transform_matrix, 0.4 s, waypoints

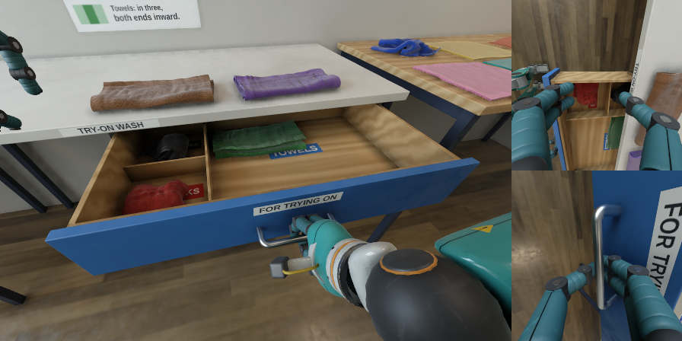R 355 -136 707, 64 1 -76, 76 1 64, 0, tips 0 -3 144, 12 5 146, -12 5 146. L 514 246 930, 14 0 -99, 99 0 14, 65, tips 0 42 145, 12 -41 147, -12 -41 146. Base. Head -12 43. Camera 191 -17 1048, 72 -15 -68, -20 -98 0
right matrix: -0.013 0.765 0.644 0.355 1.000 0.012 0.005 -0.136 -0.004 0.644 -0.765 0.707; gripper: 0.000; thumb: 0.000 -0.003 0.144; index: 0.012 0.005 0.146; middle: -0.012 0.005 0.146
left matrix: 0.004 0.991 0.137 0.514 1.000 -0.004 0.003 0.246 0.003 0.137 -0.991 0.930; gripper: 0.065; thumb: 0.000 0.042 0.145; index: 0.012 -0.041 0.147; middle: -0.012 -0.041 0.146
base: 0.000 0.000 0.000
head: -0.202 0.750

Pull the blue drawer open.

right matrix: -0.017 0.765 0.644 0.317 1.000 0.011 0.012 -0.132 0.002 0.644 -0.765 0.712; thumb: 0.000 0.017 0.131; index: 0.012 -0.010 0.138; middle: -0.012 -0.013 0.137
left matrix: 0.004 0.990 0.138 0.512 1.000 -0.005 0.002 0.246 0.003 0.138 -0.990 0.931; gripper: 0.066
